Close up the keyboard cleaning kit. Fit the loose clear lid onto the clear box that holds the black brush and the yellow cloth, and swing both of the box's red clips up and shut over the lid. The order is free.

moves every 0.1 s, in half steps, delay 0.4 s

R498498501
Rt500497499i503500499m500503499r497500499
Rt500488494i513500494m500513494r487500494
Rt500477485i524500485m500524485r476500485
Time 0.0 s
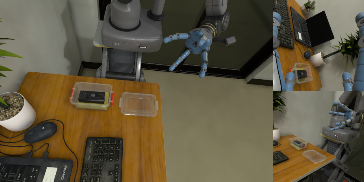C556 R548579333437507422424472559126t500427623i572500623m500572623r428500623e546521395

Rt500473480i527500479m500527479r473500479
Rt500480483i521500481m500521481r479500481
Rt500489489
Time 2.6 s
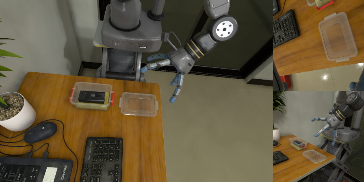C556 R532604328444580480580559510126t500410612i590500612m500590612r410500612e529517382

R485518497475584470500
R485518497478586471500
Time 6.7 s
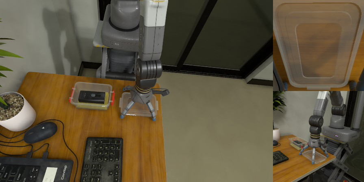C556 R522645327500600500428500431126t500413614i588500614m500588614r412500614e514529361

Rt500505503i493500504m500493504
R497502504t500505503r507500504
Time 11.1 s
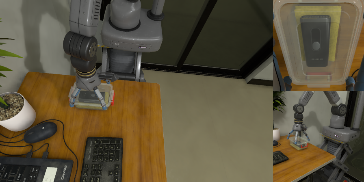C556 R475631328500600500428500431126t500420619i580500619m500580618r420500619e488521370

hold
R499510503
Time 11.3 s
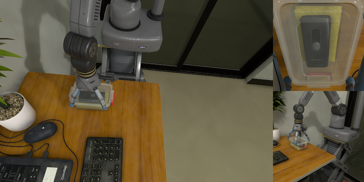C556 R475631328500600500428500431126t500420619i580500619m500580618r420500619e488521370

hold
hold
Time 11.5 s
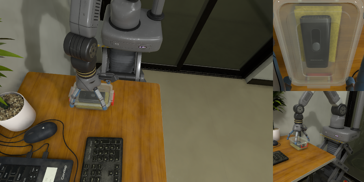C556 R475631328500600500428499431126t500420618i580500619m500580618r420500619e488521369

R499506503t500508504i489500505m500488506r511500505
R499500503t500503501i496500502m500496502r504500502
R499496503t500499499i501500499m500501499r499500499
R499488503t500497498i503500498m500503498r497500498
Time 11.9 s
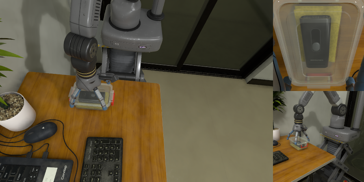C556 R475632328499600500428499431126t500420618i580500618m500581618r420500619e488521369

R501468502t500495496i505500496m500505496r495500496
R503454501497502499500t500503502i495500503m500495503r505500503
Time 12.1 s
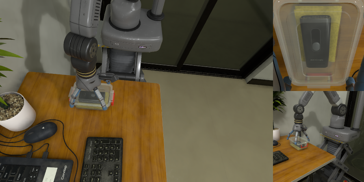C556 R475631328500600500428500431126t500420619i581500618m500581618r420500619e488521370

R520462499486508498500t500514507i479500509m500479509r522500509
R538478496474514498500t500503502i497500502m500497502r503500502
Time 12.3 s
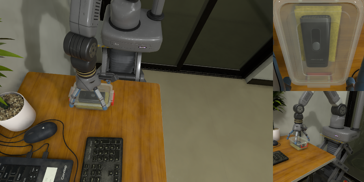C556 R475631328500600500428500431126t500419618i582500618m500582618r419500618e488521370

R546484494467516497500t500509504i491500504m500491504r509500503
R549484495465516498500t500506502i487500501m500486501r513500500
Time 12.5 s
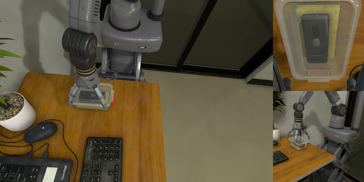C556 R475626328500600499427499431126t500416616i584500616m500584616r417500617e489518373

R547480496466518500500i484500502
R547474496468518499500t500506501i487500500m500487500r514500500
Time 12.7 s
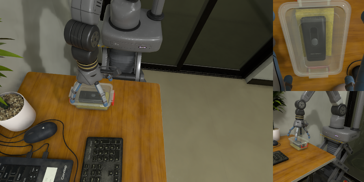C556 R480623327500599490424494435126t500425621i572500622m500572622r429500623e491515376

R548474493469518501500t500507500i489500500m500489500r506500500
R551476489467518501500t500510500i495500500m500495500r506500500
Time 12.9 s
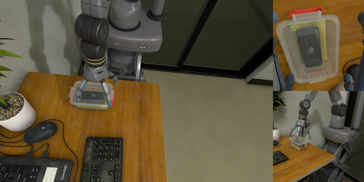C556 R485622326500597476420486441126t500428622i570500623m500570623r431500623e494512380

R552484487469518505500t500510500i495500500m500495500r505500500
R551492489470520507500t500510500
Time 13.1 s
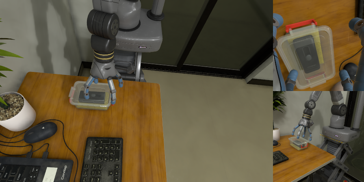C556 R491619325498594465416479449114t500432623i559500623m500559623r441500623e497510384

R545504495472522510500t500505501i488500500m500488500r512500500
R538514503472524512500t500515500i473500497m500473497r526500497
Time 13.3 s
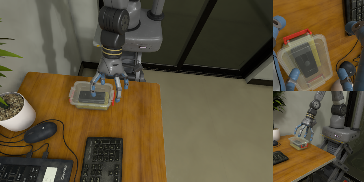C556 R496617324495588453413473458104t500437623i554500623m500554623r444500623e501508386

R528524510473524514500t500502500i501500500m500501500r499500501
R518532518474522516500t500500499
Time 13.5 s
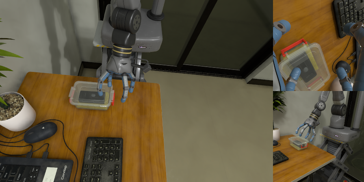C556 R502616322489582444411466469096t500444623i553500623m500553623r447500623e505509386

R507540526473520518500r486500501
R495546534472518519500
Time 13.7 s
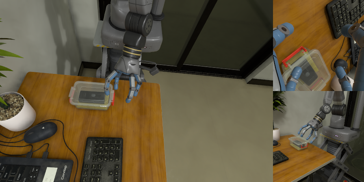C556 R505617322482577439411461477088t500446624i548500623m500547623r452500623e508509384

R482546539473512517500
R472538537475508513500
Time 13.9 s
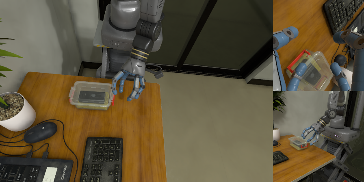C556 R508621323470568433412454492081t500450623i545500623m500545623r455500624e519516377

R479520525483504507500
hold
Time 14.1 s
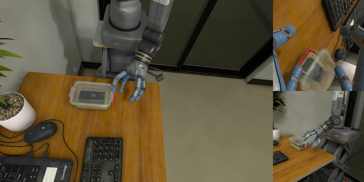C556 R508626327461558429415447504089t500449623i551500623m500550623r450500623e528525371

hold
hold
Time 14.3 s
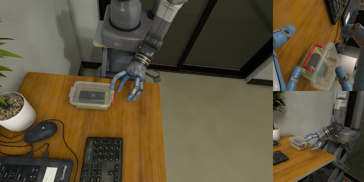C556 R505631331455549425418444512089t500448623i551500623m500551623r449500623e535535366

R494508485500492500500
R487514471503482501500
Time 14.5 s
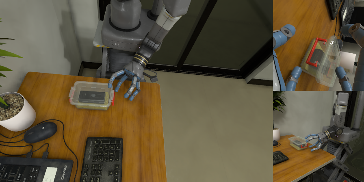C556 R504632332455547424419443514089t500448623i551500623m500551623r449500623e537538365

R479508473503480501500
R480500483500482500500
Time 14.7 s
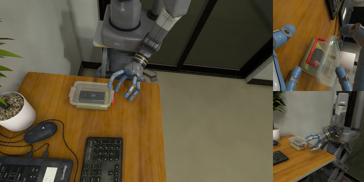C556 R504632332455547424419443514089t500448623i551500623m500551623r449500623e537538365

R486490494
R493482499499500498500
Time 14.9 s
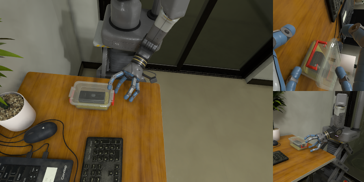C556 R503633329459547422418443508090t500448623i551500623m500551623r449500623e533540362

R503484501499504498500
R512490501
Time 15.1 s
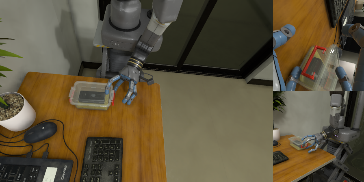C556 R501634326465547419418443502090t500448623i551500623m500551623r449500623e527540359

R516492501500502500500
R519492501500504500500
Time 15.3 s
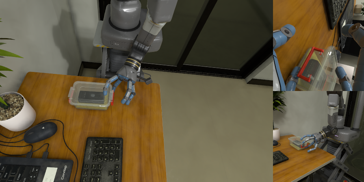C556 R500632326465547419418443502090t500448623i551500623m500551623r448500623e526538359

R514488502500504500500
R509484500500506500500
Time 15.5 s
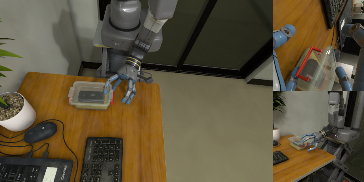C556 R502631326465547419418443503090t500448623i551500623m500551623r448500623e527537360

R506482499500508500500
R506480499500506500500
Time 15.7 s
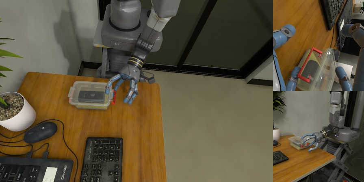C556 R504631326464547420418443504090t500448623i551500623m500551623r448500623e530536362

R502476499500508500500
R497476499500510500500
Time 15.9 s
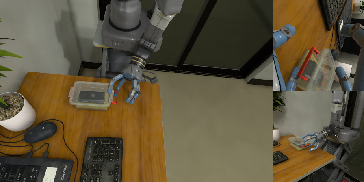C556 R505629326462547421418443506090t500448623i551500623m500551623r448500623e531534364

R491478500500508500500
R488480502500508500500
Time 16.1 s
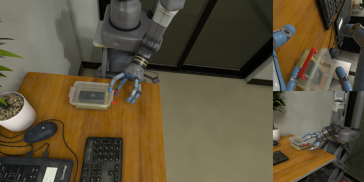C556 R506628325460547421418443507090t500448623i551500623m500551623r448500623e531533365

hold
R496496502
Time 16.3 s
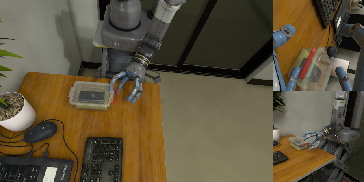C556 R506625325457547423418443511090t500448623i551500623m500551623r448500623e531529368

hold
hold
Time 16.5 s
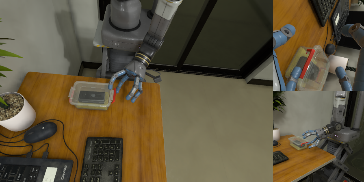C556 R505623325455547424419443512090t500448623i551500623m500551623r448500623e530528369

R502478499499502498500
R502462495500502500500
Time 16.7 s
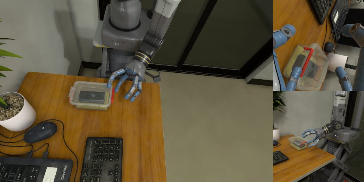C556 R504622325454547425419443514090t500448623i551500623m500551623r448500623e530527370

R476468476506496503500
R446480458512486505500
R421488453513480504500
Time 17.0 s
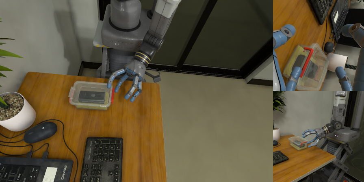C556 R504622325454547425419443514090t500448623i551500623m500551623r448500623e530527369

R410492461513476504500
R406494475513472504500
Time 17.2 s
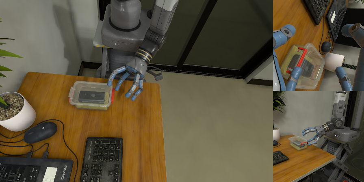C556 R503617323454548425419442512090t500448623i551500623m500551623r448500623e525522372

R403496487512468505500
R404496503507466505500
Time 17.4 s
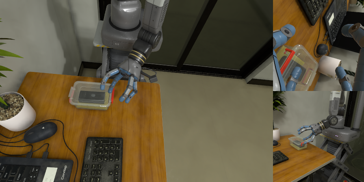C556 R497616318457550425420440505090t500448623i551500623m500551623r448500623e520520372

R407496517505466506500
R409492529502466508500
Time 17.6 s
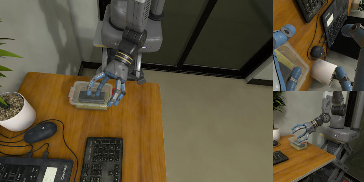C556 R485615314465555424422438491090t500448623i551500623m500551623r448500623e504517372

R409488538498466510500
R414490543495466512500
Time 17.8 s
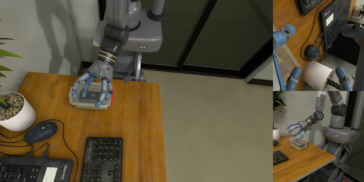C556 R474615313474556422425437480090t500448623i551500623m500551623r448500623e492517374

R424498544493466513500
R436512542492466511500
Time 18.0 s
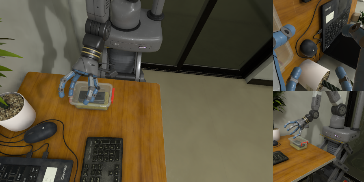C556 R464615316482557420430435469090t500448623i551500623m500551623r448500623e482516378

R452528541492466506500
R471548540493468504500
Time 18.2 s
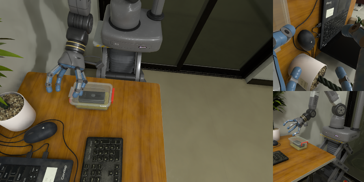C556 R454614321490555417438431462090t500448623i551500623m500551623r448500623e473517383

R492560536492470502500
R510558528494476501500
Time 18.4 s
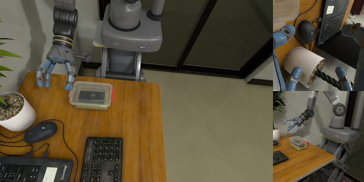C556 R447615326499552415446428457090t500448623i551500623m500551623r448500623e465520387

R521548518496484500500
R516528510498492501500
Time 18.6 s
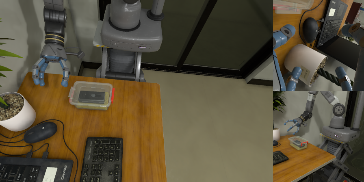C556 R444620330509550414453426452090t500448623i551500623m500551623r448500623e456526389

R506508503
hold
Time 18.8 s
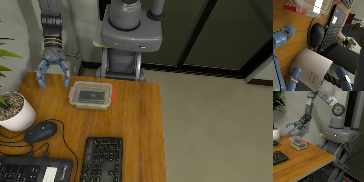C556 R445627333517547414458424450090t500448623i551500623m500551623r448500623e450533390

R501498502
R504500498
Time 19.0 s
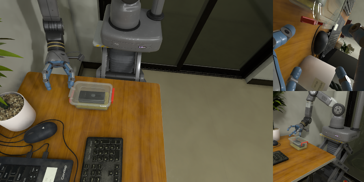C556 R447630334520547414460424450090t500448623i551500623m500551623r448500623e448537390

R510506481
R518512466
R521510467
